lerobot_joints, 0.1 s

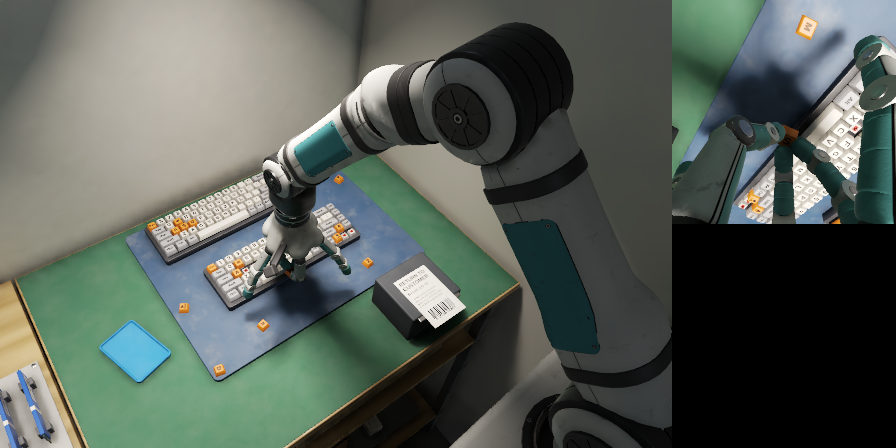R joints -3 38 104 0 38 25, 590 31 77, 0 0 -100, 93 -36 0, 10, tips 0 -12 146, 91 -30 144, 8 12 146, -7 9 146, -94 -31 143. Torso joints 764. Base. Camera 107 382 895, 48 -45 -75, -63 -77 5
{"j1.pos": -3.3, "j2.pos": 38.2, "j3.pos": 103.7, "j4.pos": -0.1, "j5.pos": 38.1, "j6.pos": 24.7, "grip.pos": 6, "thumb_x.pos": 0.0, "thumb_y.pos": -12.3, "thumb_z.pos": 145.8, "index_x.pos": 91.2, "index_y.pos": -29.9, "index_z.pos": 144.1, "middle_x.pos": 8.3, "middle_y.pos": 12.1, "middle_z.pos": 146.5, "ring_x.pos": -7.0, "ring_y.pos": 9.4, "ring_z.pos": 145.9, "little_x.pos": -94.2, "little_y.pos": -30.7, "little_z.pos": 142.7, "t1.pos": 763.5, "forward.pos": 0.0, "left.pos": 0.0, "turn_left.pos": 0.0}

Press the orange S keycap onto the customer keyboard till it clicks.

{"j1.pos": -4.6, "j2.pos": 40.2, "j3.pos": 100.1, "j4.pos": 0.2, "j5.pos": 39.4, "j6.pos": 47.7, "grip.pos": 0, "thumb_x.pos": 0.0, "thumb_y.pos": -7.7, "thumb_z.pos": 143.7, "index_x.pos": 90.5, "index_y.pos": -29.7, "index_z.pos": 144.6, "middle_x.pos": 4.7, "middle_y.pos": 7.2, "middle_z.pos": 143.3, "ring_x.pos": -4.5, "ring_y.pos": 7.1, "ring_z.pos": 144.3, "little_x.pos": -91.6, "little_y.pos": -30.1, "little_z.pos": 144.4, "t1.pos": 763.5, "forward.pos": 0.1, "left.pos": 0.0, "turn_left.pos": 0.0}
